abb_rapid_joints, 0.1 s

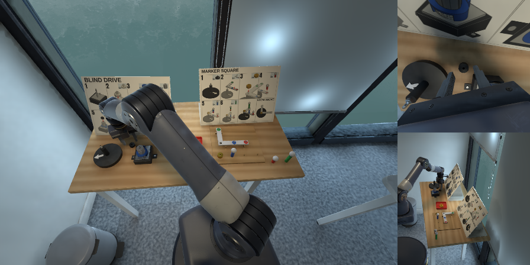R joints -35 63 53 0 63 -156, 554 352 49, 1 1 -100, 19 -98 -1, 46. Torso joints 461. Head -14 52. Camera 14 136 719, 60 -15 -79, -24 -97 0
MoveAbsJ [-35.4,63.2,52.6,0.2,63.1,-155.9], vmax, fine, tool0;
g_MoveTo 46.3;
Set_torso [460.9];
Set_head [-14.1,52.0];

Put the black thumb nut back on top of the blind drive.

MoveAbsJ [-35.4,63.3,52.3,0.0,63.4,-155.8], vmax, fine, tool0;
